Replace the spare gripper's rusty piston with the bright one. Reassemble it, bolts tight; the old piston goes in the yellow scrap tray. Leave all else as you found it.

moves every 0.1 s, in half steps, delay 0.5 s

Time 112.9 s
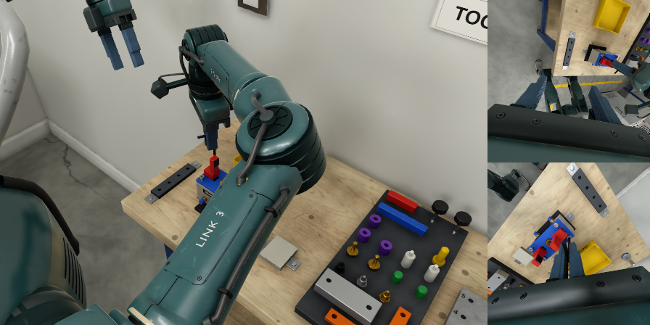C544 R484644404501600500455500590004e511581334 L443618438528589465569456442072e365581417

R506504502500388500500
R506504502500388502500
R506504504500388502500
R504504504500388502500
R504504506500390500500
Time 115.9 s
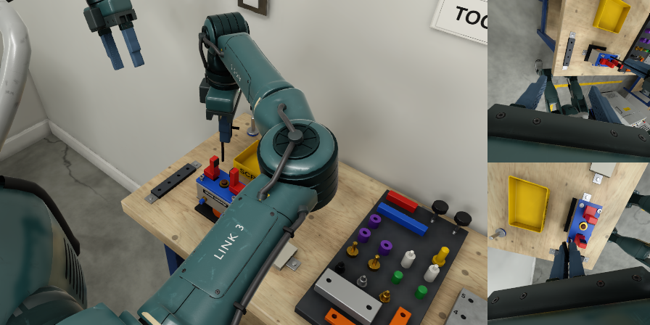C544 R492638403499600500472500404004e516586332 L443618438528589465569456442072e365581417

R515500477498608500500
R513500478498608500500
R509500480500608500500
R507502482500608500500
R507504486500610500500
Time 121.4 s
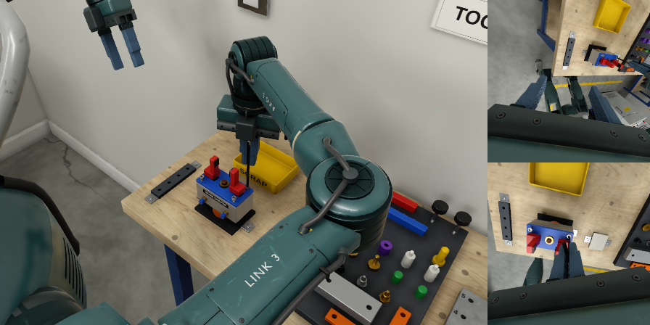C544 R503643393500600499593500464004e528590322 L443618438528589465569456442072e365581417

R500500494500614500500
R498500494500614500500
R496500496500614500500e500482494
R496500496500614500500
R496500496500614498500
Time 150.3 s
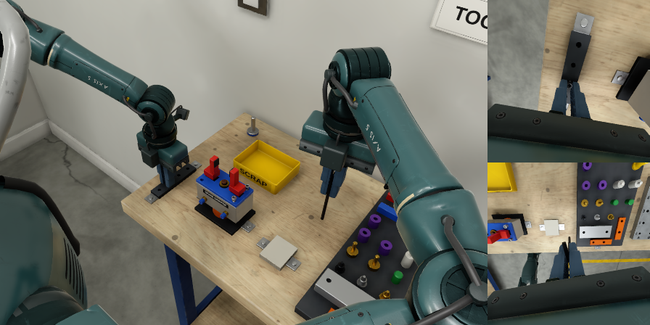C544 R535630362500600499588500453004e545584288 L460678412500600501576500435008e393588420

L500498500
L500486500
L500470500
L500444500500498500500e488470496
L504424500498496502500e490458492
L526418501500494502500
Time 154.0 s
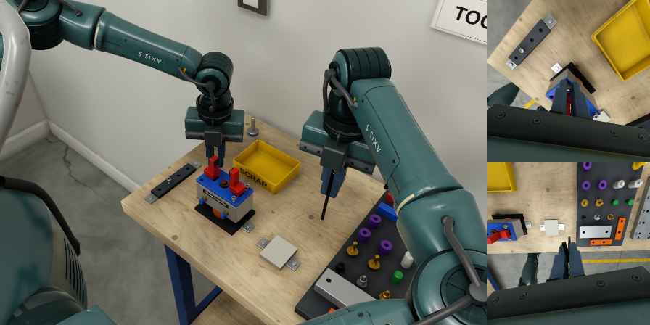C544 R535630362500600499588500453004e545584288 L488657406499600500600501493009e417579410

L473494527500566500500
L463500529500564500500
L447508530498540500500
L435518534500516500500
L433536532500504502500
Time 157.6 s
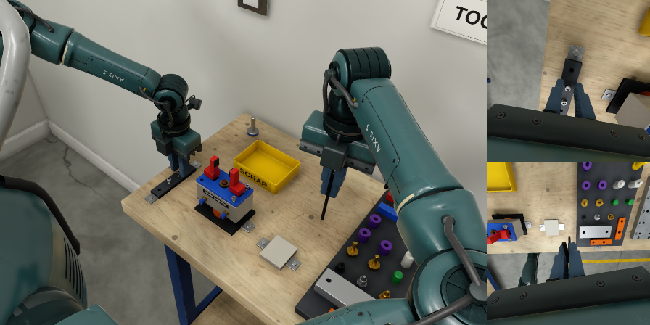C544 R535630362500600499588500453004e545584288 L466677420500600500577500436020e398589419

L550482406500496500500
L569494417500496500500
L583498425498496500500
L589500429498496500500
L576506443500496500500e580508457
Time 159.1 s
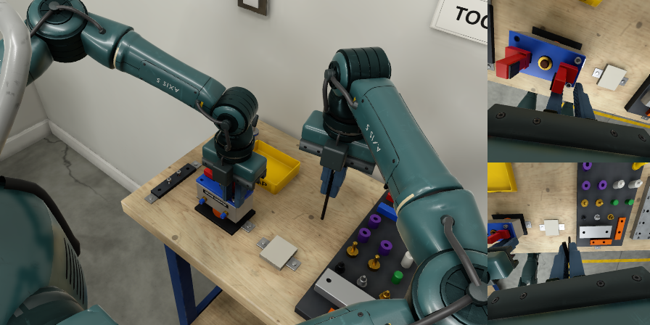C544 R535630362500600499588500453004e545584288 L498659382500600500582500442014e430581403

L502500500500468500500
L502498498500438500500
L502496498500430500500
L504494500500436500500
L502492500500462500500
L500490500500488500500
L500494500500498500500e500490496
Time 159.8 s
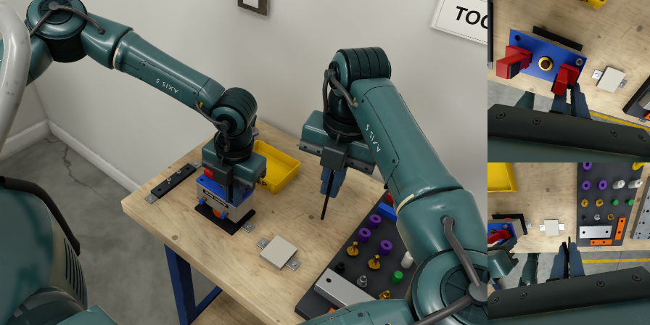C544 R535630362500600499588500453004e545584288 L498659382500600500587500451009e430580403

hold
hold
L500500500
L500498500500502500500
L498488500500510500500
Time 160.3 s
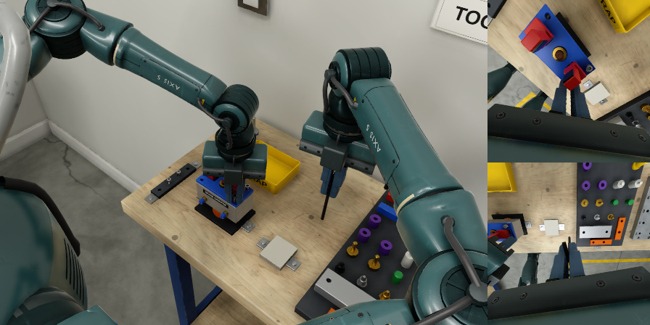C544 R535630362500600499588500453004e545584288 L498657381500600500600500493009e430578401

L492480500500522500500
L482482505500542500500
R500500500 L472488511500558500500
L463494517498564500500
L457498522498562500500
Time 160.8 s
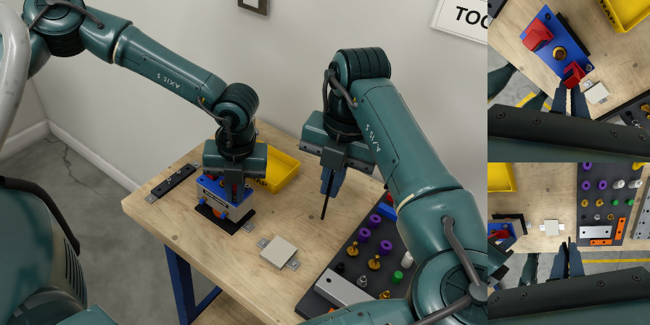C544 R535630362500600499588500453004e545584288 L498657381500600500600500491009e430577401

L449500534500542502500e451496528
L438500544500518502500e439490528
L428500553
L420502557
L414508555
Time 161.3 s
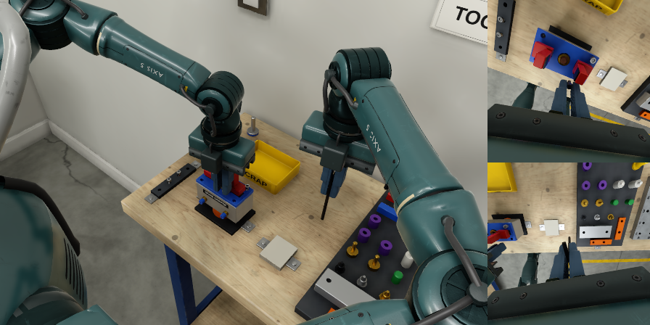C544 R535630362500600499588500453004e545584288 L491653384501600500585499447009e423577406

L414518547
L425538537e431512515
L439556526
L461568515
L482572507
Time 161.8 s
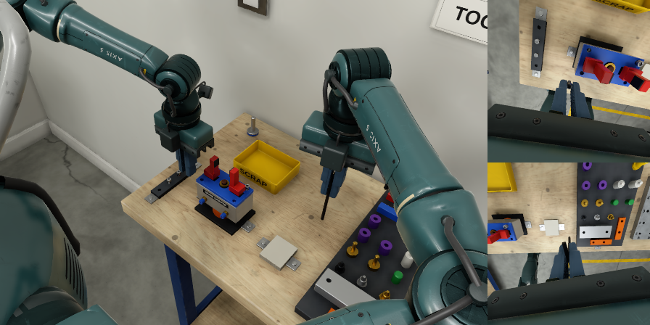C544 R535630362500600499588500453004e545584288 L472653398500600500577500436009e405576414

L496556502
L500536500
L500518500
hold
hold
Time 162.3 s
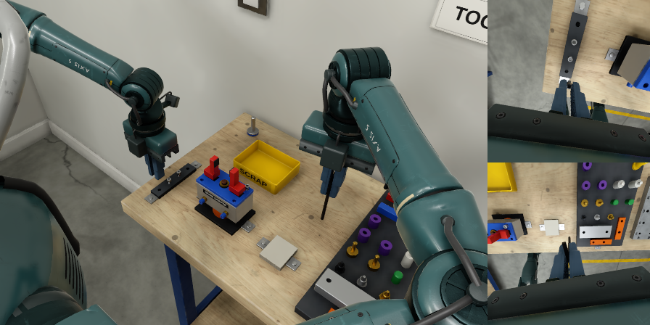C544 R535630362500600499588500453004e545584288 L456667406500600500577500436009e388581419

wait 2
L498504502
L498508504
L498510504
L500510502
L500512500
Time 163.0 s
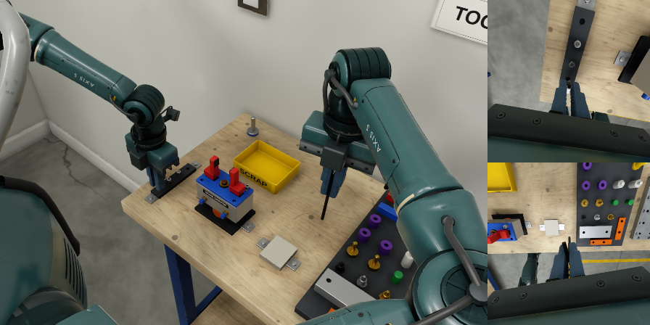C544 R535630362500600499588500453004e545584288 L456674406500600500577500436009e390586420

L500514500
hold
hold
L500500500
hold
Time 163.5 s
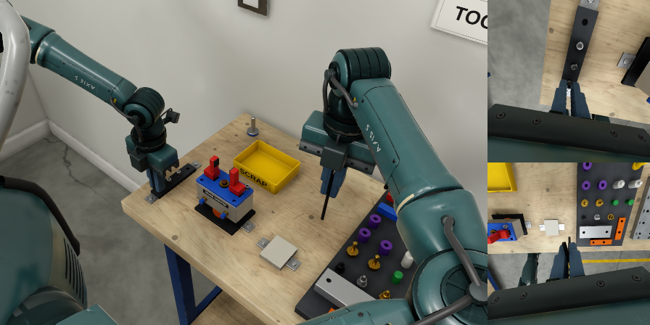C544 R535630362500600499588500453004e545584288 L455676407500600500577500436009e390587420

L500500500500500500511
hold
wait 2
L500498500
L500486500e498486498
L500468500500502500500
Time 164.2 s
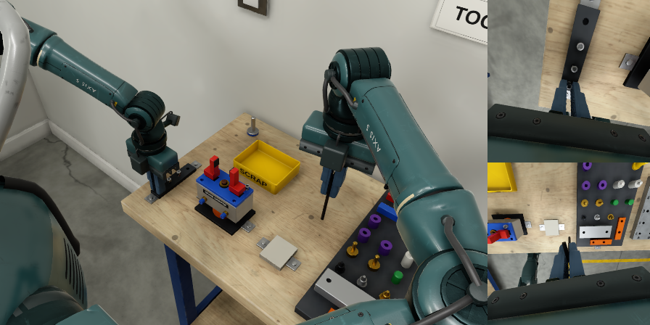C544 R535630362500600499588500453004e545584288 L455678407500600500577500436011e390588420

L500440498500506500500
L506418500500508500500
L534416507500512500500
L563430516500514500500
L587454523500514500500e571486487
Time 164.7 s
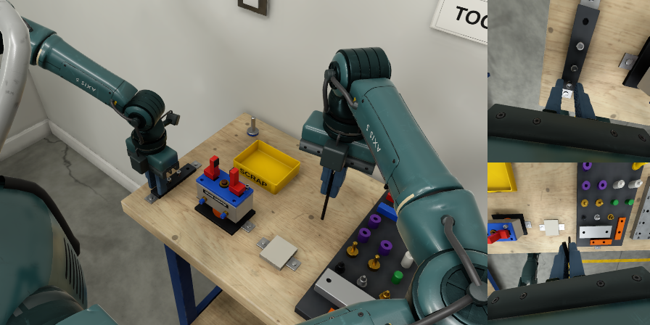C544 R535630362500600499588500453004e545584288 L455677407500600500577500436020e390587420

L599474524500512500500e589498483
L604486512500512500500e597508478
L604490496500512500500
L597496470502512500500
L588500443502512498500
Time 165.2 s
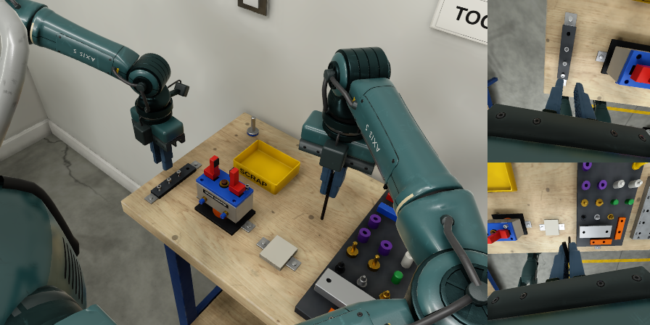C544 R535630362500600499588499453004e545584288 L462657408500600500571500429020e391579418

L581498431500512498500
L573500433500512498500
L552514446
L525528463500504500500
L507528480
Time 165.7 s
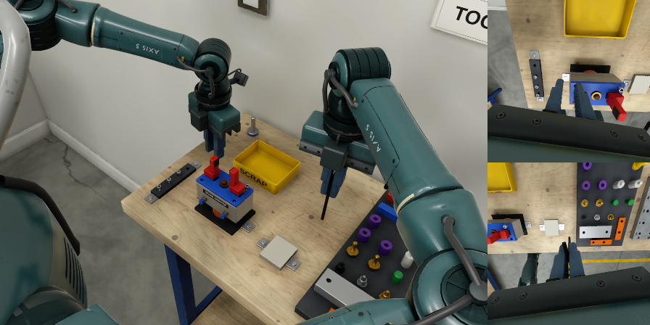C544 R535630362500600499588499453004e545584288 L490653408499600500562500421020e417581411

L498524490
L496514496
hold
hold
L500500500500500500480
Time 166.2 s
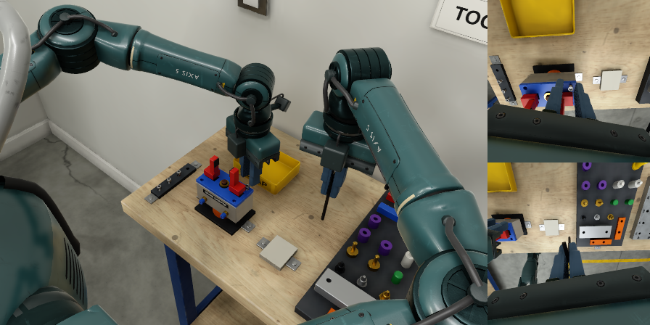C544 R535630362500600499588500453004e545584288 L506655392500600500555500416020e433585401

hold
hold
hold
hold
hold
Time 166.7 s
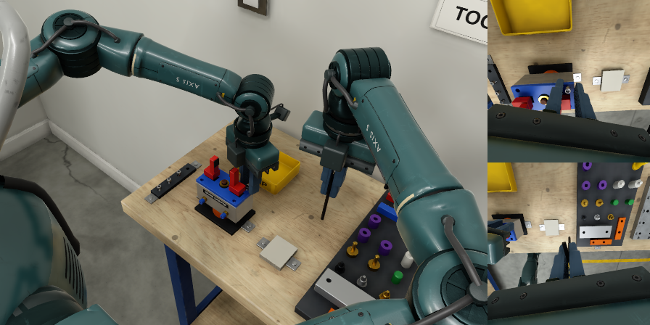C544 R535630362500600499588500453004e545584288 L506659391500600500554500416020e433587401

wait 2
L498498502502470500500e500488496
L498498502502438500500
L498496502500430500500
L498494502500436500500
L498492502500460500500
L500490500
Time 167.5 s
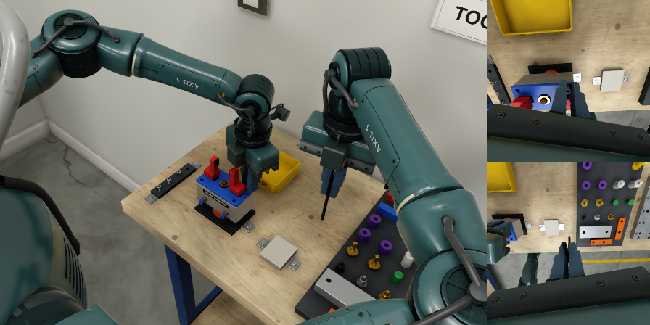C544 R535630362500600499588500453004e545584288 L506659391500600500554500416008e433587401

hold
L500498500
hold
hold
L502486504500508500500
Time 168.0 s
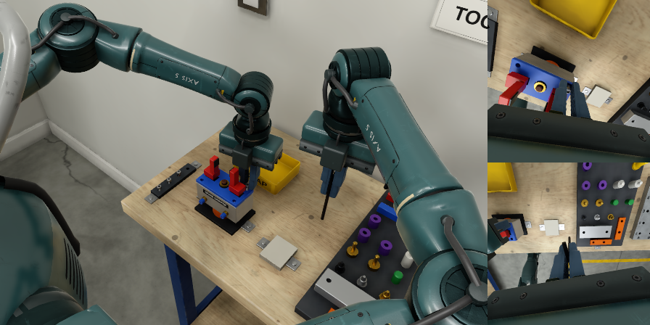C544 R535630362500600499588500453004e545584288 L505657392500600500590500456008e433584401

L498474512500518500500
L473480537500530500500
L446492564500536500500e442488540
L427498577498524500500e426486545
L419500575
L417504573500502500500
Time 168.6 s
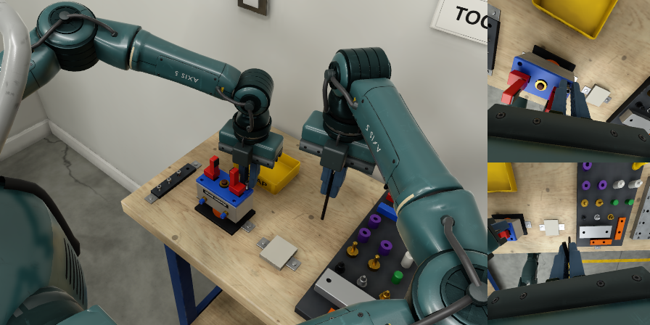C544 R535630362500600499588500453004e545584288 L505656392500600500589500454008e433583401

L417512573
L424532565
L434552556
L457568536
L479576519e498532508
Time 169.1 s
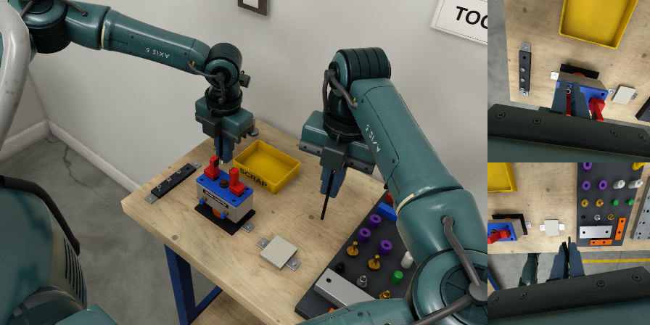C544 R535630362500600499588500453004e545584288 L493653406500600500577500436008e417580410

L494564508
L500542504
L500520500
hold
hold
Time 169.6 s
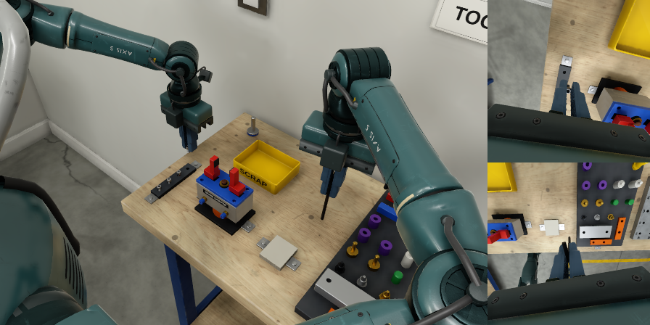C544 R535630362500600499588500453004e545584288 L472664424500600500576499435008e400586418

L500500500
hold
L500506500
L500510500
L500510500
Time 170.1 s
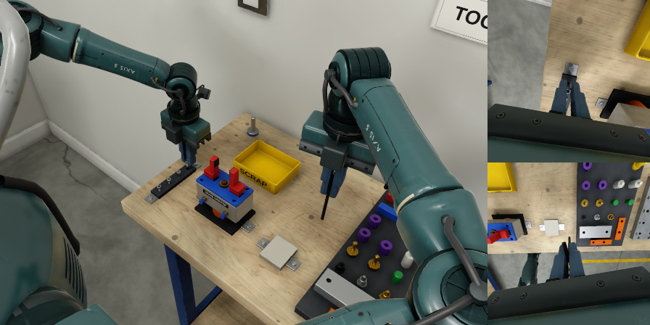C544 R535630362500600499588500453004e545584288 L471674425500600500576500435008e402590419

L500510500
L500512500
L500514500
hold
L500504500
hold
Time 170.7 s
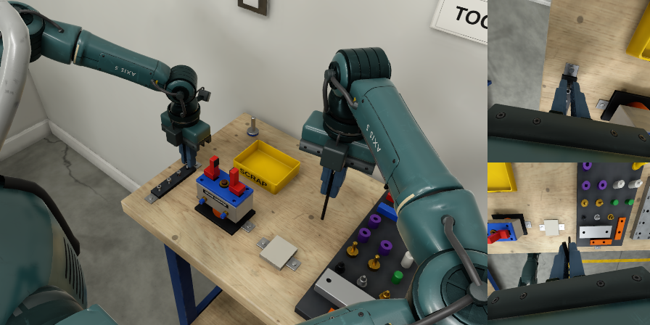C544 R535630362500600499588500453004e545584288 L471675425500600500576500435008e402591419

hold
L500502500500500502512
hold
L500500500
hold
L500492500
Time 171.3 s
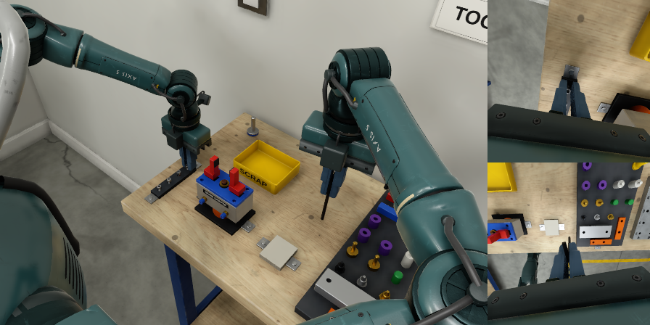C544 R535630362500600499588500453004e545584288 L471678425500600500576500435008e403592419

L500480500
L504456494500484498540
L511430486500456500540
L515412481500436500540e504444488
L519404475500426500534
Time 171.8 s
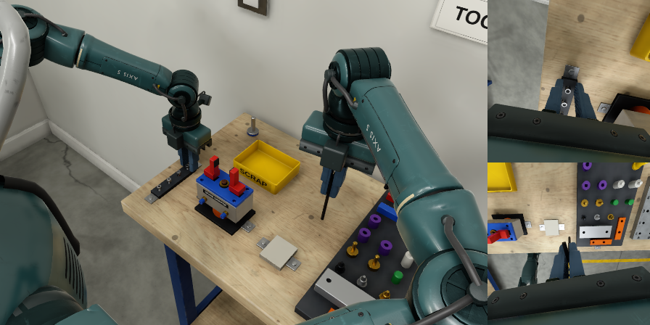C544 R535630362500600499588500453004e545584288 L471678425499600500576501435020e403592418

L523406467502420500500
L532418455500416502500
L540440443500416502500
L551464430500416500500e549460464
L555484422500418500500
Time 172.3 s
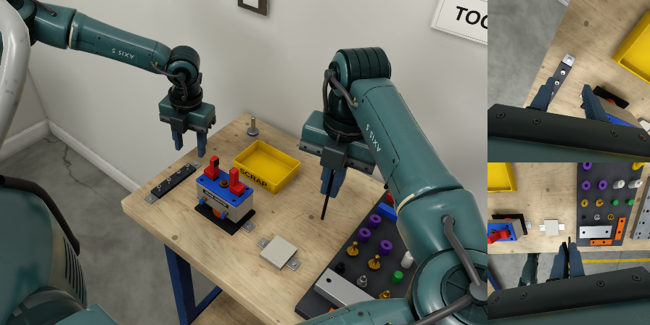C544 R535630362500600499588500453004e545584288 L473663423500600500592500460047e402584417

L555496422502424500500
L544502436502440500500
L530502457500460498500
L517500479498478498500
L506500492
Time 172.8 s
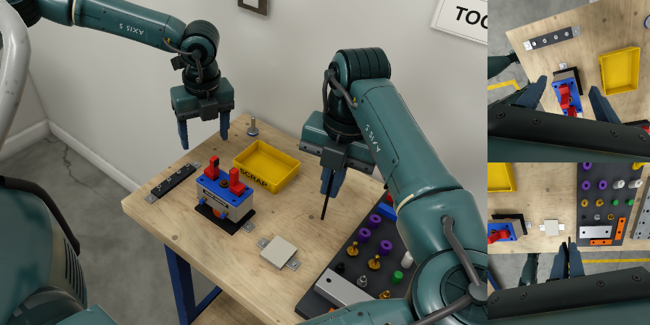C544 R535630362500600499588500453004e545584288 L484644406500600500590500544072e410570410

L502502498500498500500
hold
hold
L498512500
L498528500
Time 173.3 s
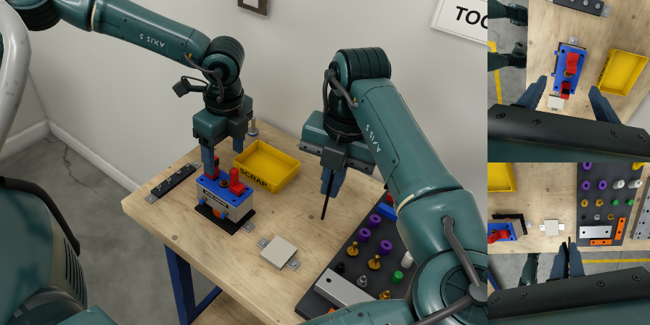C544 R535630362500600499588500453004e545584288 L493644394500600500564500577072e421567402

L500546500
L500558500
L500552500
L498542500e510512500
L498532500
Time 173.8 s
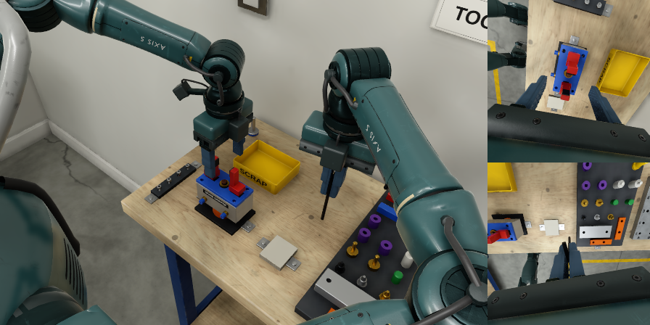C544 R535630362500600499588500453004e545584288 L493646393500600500564500577072e422568402

L500526498
hold
L500504500
L500500500500500500460
L500500500500500500460
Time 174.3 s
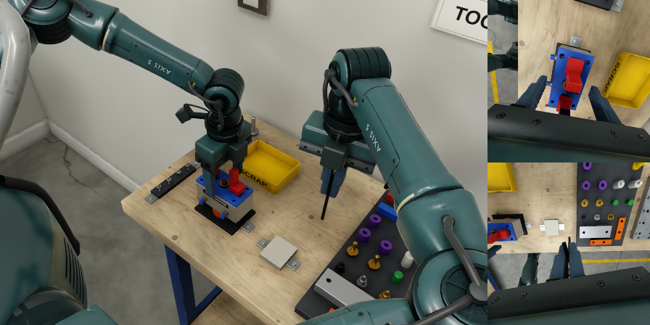C544 R535630362500600499588500453004e545584288 L493659394500600500564500577072e425573403

L500500500500500500460
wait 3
L500500500500500500460
L500500500500500500460
L500500500500500500490
L498500500500500500490
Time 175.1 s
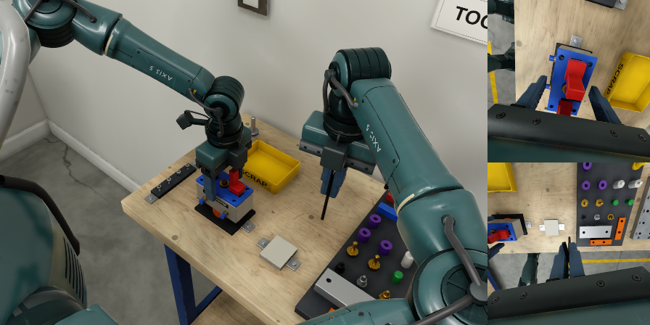C544 R535630362500600499588500453004e545584288 L493661393500600500564500577072e426575403

L498500500500500500490
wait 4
L500492500
L500482500
L500470500
L500464500
L502456500
L498448498
